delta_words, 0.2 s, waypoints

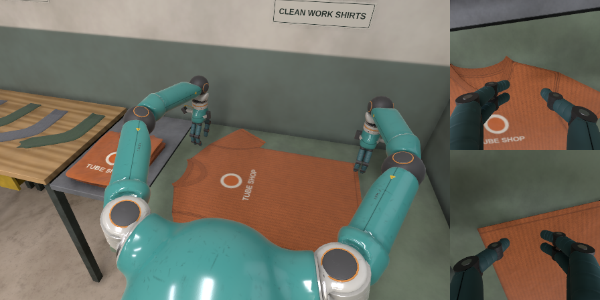R 501 685 827, 0 100 -1, -43 -1 -90, 50, tips 0 -34 146, 12 33 147, -12 33 147. L -96 686 997, 0 100 0, 43 0 90, 50, tips 0 34 145, 12 -33 147, -12 -33 147. Base. Camera 787, 0 60 80, 100 0 0

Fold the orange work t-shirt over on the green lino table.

R right 5 down 8 away 8 ccw 5 close 1t500500500i500500500m500500500 L right 2 down 6 away 8 ccw 5 open 1t500501501i500500500m500500500
